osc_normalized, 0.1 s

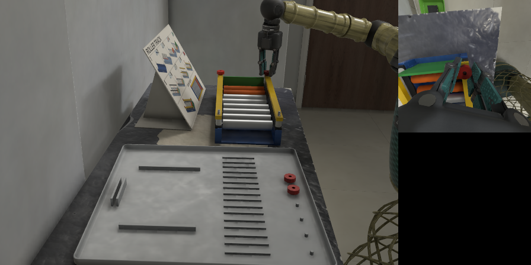R 436 -618 874, 0 0 -100, -89 45 0, 25. Base. Camera 720 989 1335, -1 -91 -41, -100 1 1

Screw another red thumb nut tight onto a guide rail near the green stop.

[0.000, 0.000, 0.000, 0.001, -0.005, -0.227, 1.00, 0.000, 0.000, 0.000]
